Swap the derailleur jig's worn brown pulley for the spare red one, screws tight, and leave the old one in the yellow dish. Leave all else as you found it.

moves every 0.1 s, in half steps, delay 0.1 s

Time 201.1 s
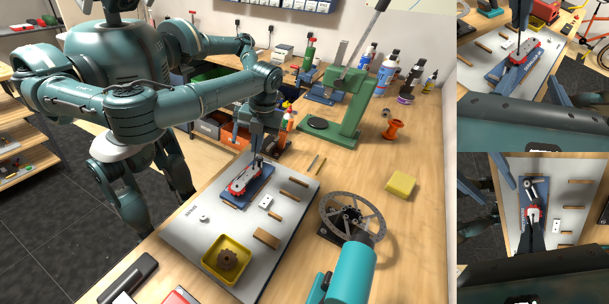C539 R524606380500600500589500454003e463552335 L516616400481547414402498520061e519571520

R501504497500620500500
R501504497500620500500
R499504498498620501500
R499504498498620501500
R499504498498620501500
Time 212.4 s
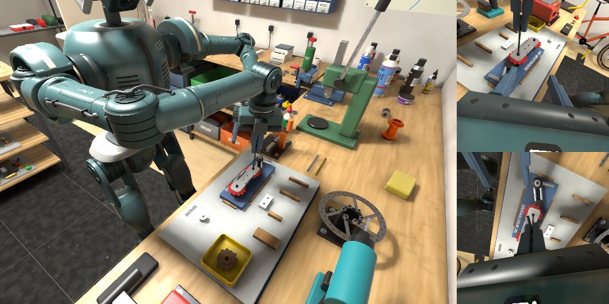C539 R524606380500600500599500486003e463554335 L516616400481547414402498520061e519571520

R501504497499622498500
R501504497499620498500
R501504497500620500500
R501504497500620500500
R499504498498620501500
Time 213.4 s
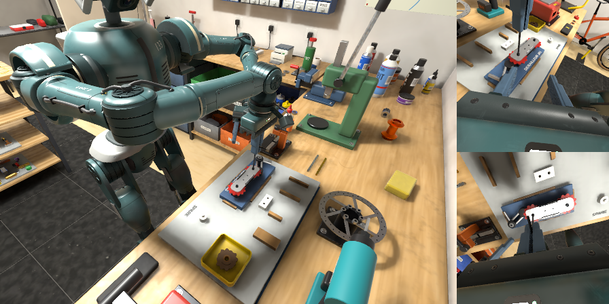C539 R524606380501600500429501430003e463552334 L516616400481547414402498520061e519571520

R500504500500620500500
R499504498500620500500
R499502498500610500500
R500496500500570500500
R500490500500520500500
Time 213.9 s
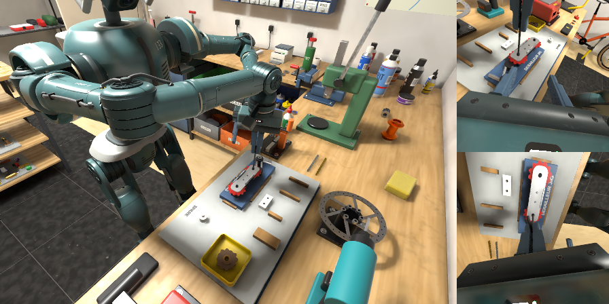C539 R523606380500600500405500530003e463549335 L516616400481547414402498520061e519571519

R500488500500456500500
R500494500500406500500
R502500499498386501500
R502500499498384501500
R500500500500382500500
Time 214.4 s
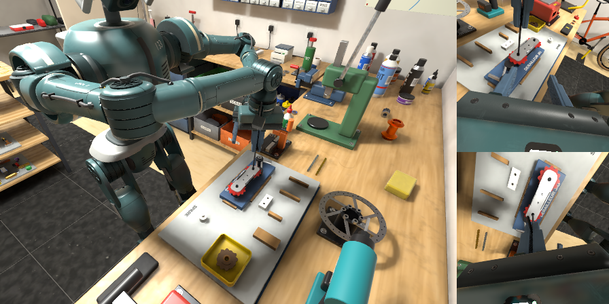C539 R524605379500600500401500485003e463549335 L516616400481547414402498520061e519571519

R498500501500382500500
R500502500500382500500
R501500502498382501500
R500500500498382501500
R500500500501382502500
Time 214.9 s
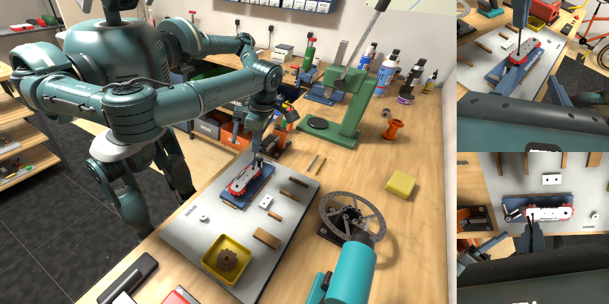C539 R524605380500600499470500405003e463551335 L516616400481547414402498520061e519571519

R500500500501382502500
R500500500500380500500
R498500501500382500500
R500500500500382500500
R500500500500382500500
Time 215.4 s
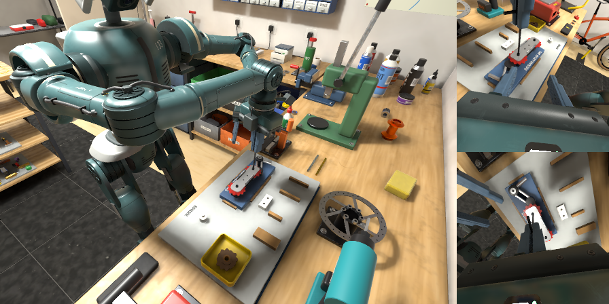C539 R524605380500600500572500431003e463553335 L516616400481547414402498520061e519571519

R500500500498382501500
R500500500498382501500
R500500500501382502500
R500500500501382502500
R500500500500382500500
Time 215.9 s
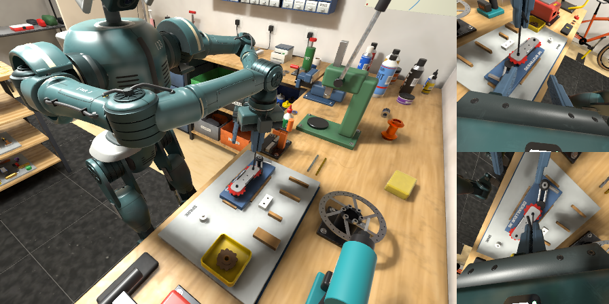C539 R524605380500600500594500534003e463554335 L516616400481547414402498520061e519571519

R498500501500382500500
R499500498498382501500
R499500498498382501500
R500502500500392500500
R500506500500432500500
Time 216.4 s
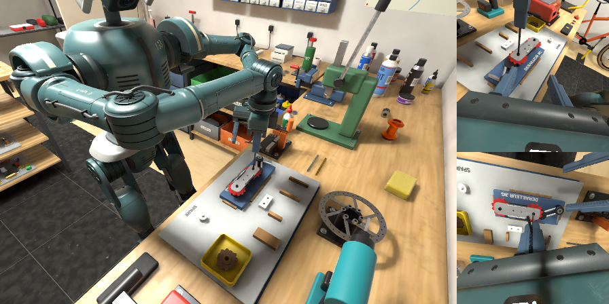C539 R523605380500600499512501599003e463554335 L516616400481547414402498520061e519571519

R500508500500474500500
R500508500
R501510502
hold
hold
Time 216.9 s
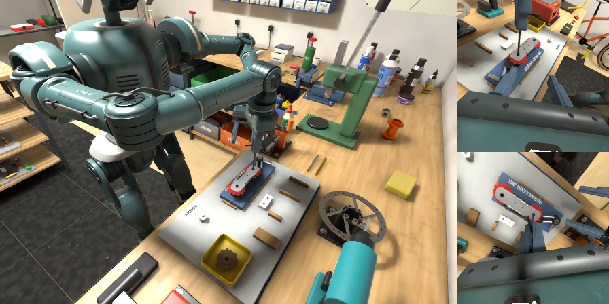C539 R523606380500600499480501598003e463555334 L516616400481547414402498520061e519571519

R500504500
R500500500
R501498502
hold
R500502500
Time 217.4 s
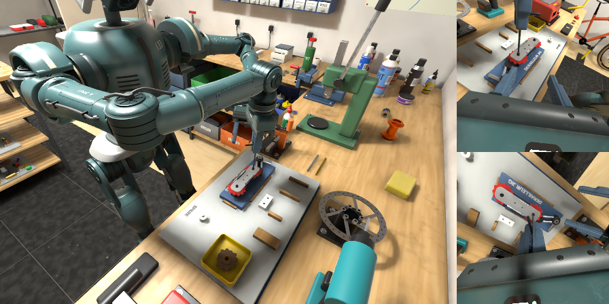C539 R524605380500600500480500598003e463555335 L516616400481547414402498520061e519571519

R500504500
R500508500
R500508500
hold
hold
R500504500500550500500
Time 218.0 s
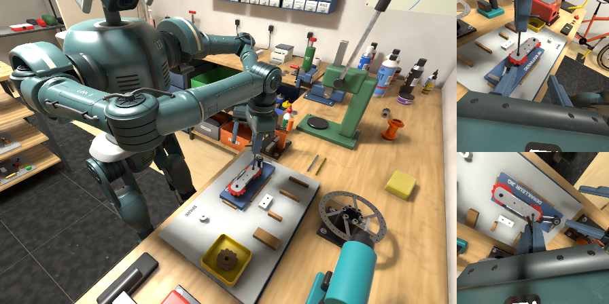C539 R523606380500600500481500598003e463555335 L516616400481547414402498520061e519571519

R500504500500598500500
R500504500500616500500
R500504500500618500500
R500504500500618500500
R500504500502618499500
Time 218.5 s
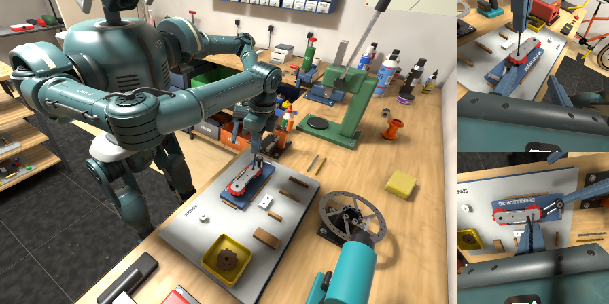C539 R523606380500600499557500582003e463555335 L516616400481547414402498520061e519571519

R500504500502618499500
R500504500500618500500
R502504499500618500500
R502504499500618500500
R502504499500620500500
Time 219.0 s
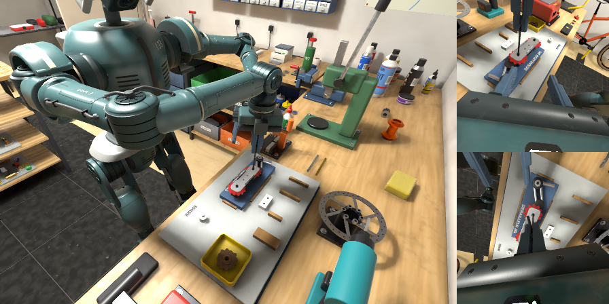C539 R524606380500600500599500487003e463554335 L516616400481547414402498520061e519571519

R500504500499620498500
R500504500499618498500
R499504498500616500500
R501504497500618500500
R499504498500620500500
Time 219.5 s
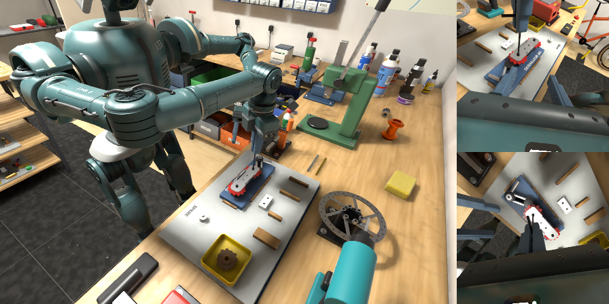C539 R524606380500600500534500406003e463554335 L516616400481547414402498520061e519571519

R500504500500620500500
R500504500500618500500
R500504500500618500500
R499504498500618500500
R499504498500620500500
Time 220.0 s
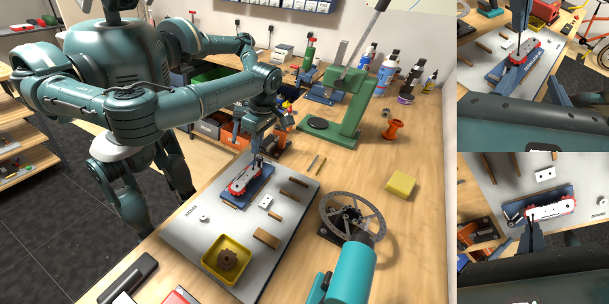C539 R524607380500600500431500427003e463553335 L516616400481547414402498520061e519571519

R500504500500620500500
R500504500500620500500
R500504500500612500500
R500504500500572500500
R500504500500528500500
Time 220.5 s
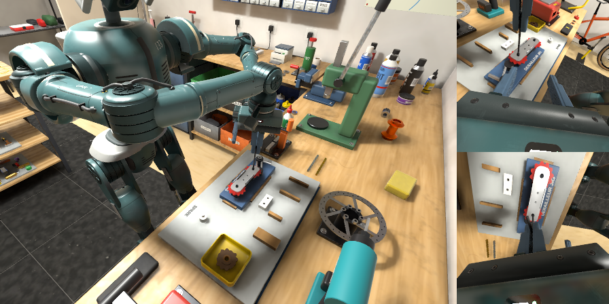C539 R523607380500600499403500526003e463551335 L516616400481547414402498520061e519571519

hold
hold
R500504500502526499500
R500504500502546499500
R500504500500536500500
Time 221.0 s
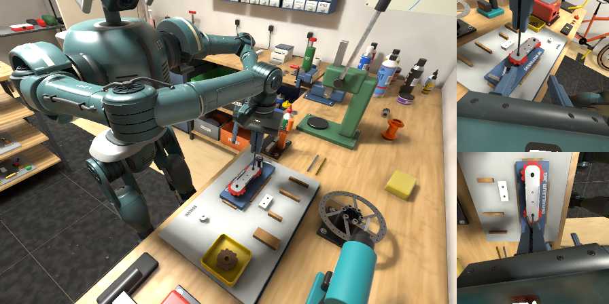C539 R523607380500600500409500542003e463551335 L516616400481547414402498520061e519571519

hold
hold
R500504500499510498500
R500504500499516498500
R500504500502520499500
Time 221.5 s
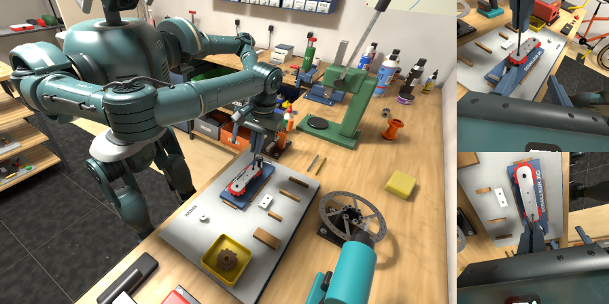C539 R523607380500600499417500556003e463551335 L516616400481547414402498520061e519571519

R502504499502520499500
R499506506500516500500e498480504
R495508521501510502500e501422529
R496506512501516502500e492370555
R502504499502520499500e486390554
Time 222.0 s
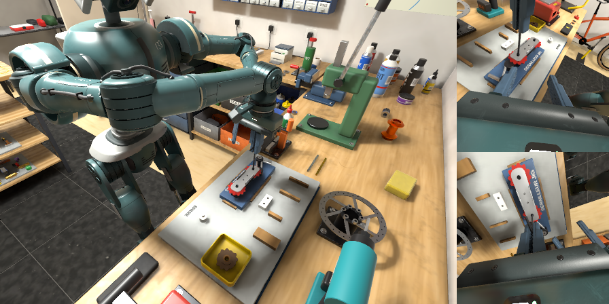C539 R523607380499600499424500565004e463543337 L516616400481547414402498520061e519571519

R503502493501516497500
hold
hold
R501502497499502498500
R501502497497490499500
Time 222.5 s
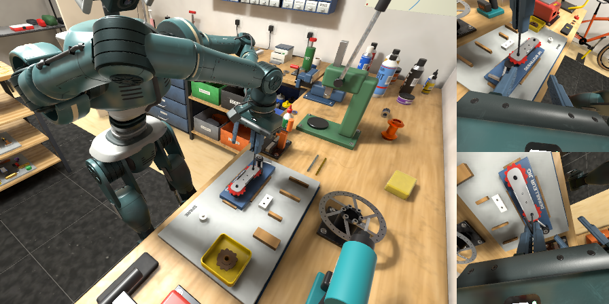C539 R523607380500600501429499571004e461529344 L516616400481547414402498520061e519571520

R501502497497480499500
R502502499497474499500
R502502499500474500500
R500500500500484500500
R500498500
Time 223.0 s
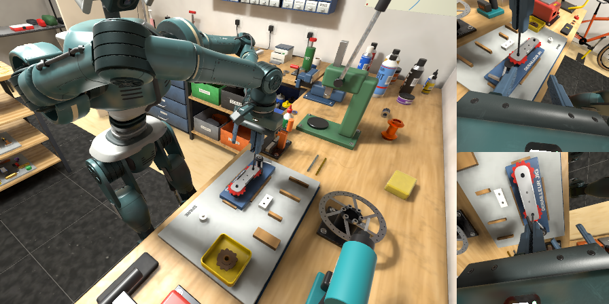C539 R523607380500600500418500557003e461530343 L516616400481547414402498520061e519571519

R500492500
R500488500
R500490500
hold
hold
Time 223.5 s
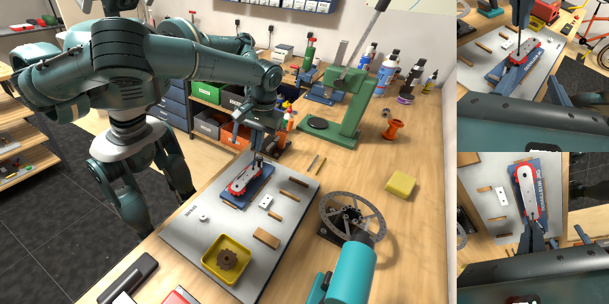C539 R523605380500600500416500555003e461529343 L516616400481547414402498520061e519571519

hold
R500498500
R498492497
R489466484500498500500
R478442469501496497500
R478444462502486492500
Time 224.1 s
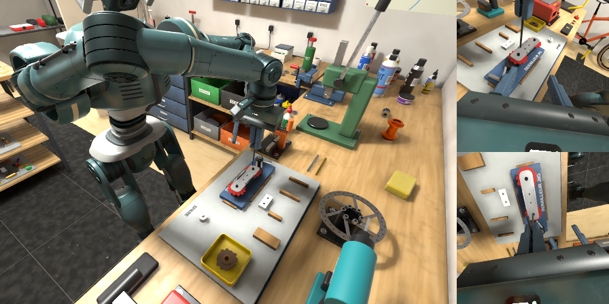C539 R522600377501600500416501554003e459528342 L516616400481547414402498520061e519571520

R483462465504474485500
R491480472505464479500
R496490476506462474500
R498494480506460474500
R496494481507460475500
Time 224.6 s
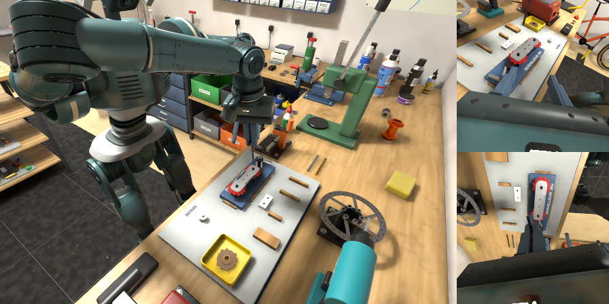C539 R519592369518598507405515528003e447523328 L516616400481547414402498520061e519571519

R496494481506460477500
R497494482506462477500
R496496481507462475500
R495494482506460474500 L502498499500500500495
R495494482506460474500 L504486488
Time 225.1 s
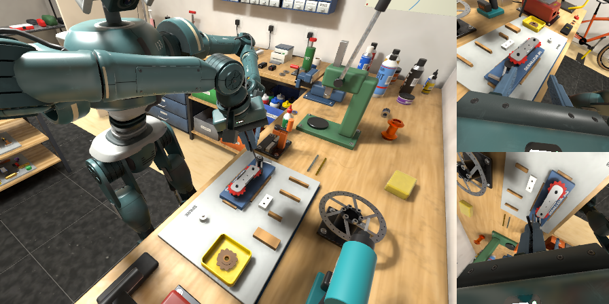C539 R518591364535591523407537494003e435529314 L516616400481547414402498520060e519571520

R495494482506460477500 L509470474500500500495
R494494480506460477500 L518450456
R493494483507462475500 L525434441500498500495
R491494484507462475500 L527426433498500501500
R490494482506460474500 L521428432494504502495e538496439
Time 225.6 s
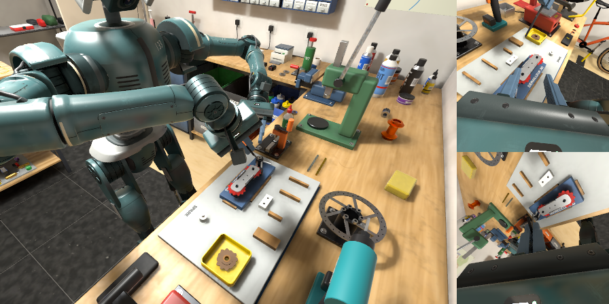C539 R516588359543579543427559466003e425541304 L520604389481547413402498520046e525572513

R492494481506460474500 L510444437486512505500
R492494481505460475500 L497462443479518508495
R491492484506460477500 L490476451472520509500
R490492485507464478500 L488484458472522509495
R492496488505474482500 L487488460472522509500
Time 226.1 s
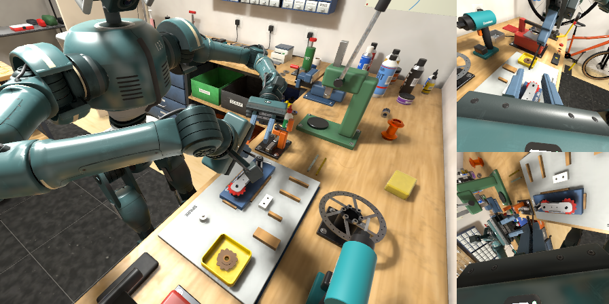C539 R514586355540566564459575448003e419555300 L521592373467530411406497534031e532577498

R495498493502484489500 L487488463474520508500
L491492472480516506500
R500498500499498498500 L495494482485510503500
R500500500 L497496492491504501500
R500500500500500500500 L499498498498500501497
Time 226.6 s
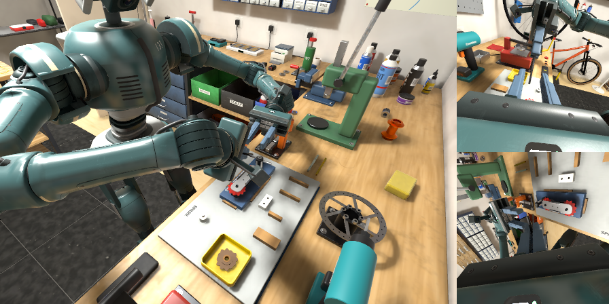C539 R513586353538562569470578445003e418559300 L519590365453511413412499548031e531591487

L500500500500500500500
hold
hold
hold
L491502487500500500495
L485504474
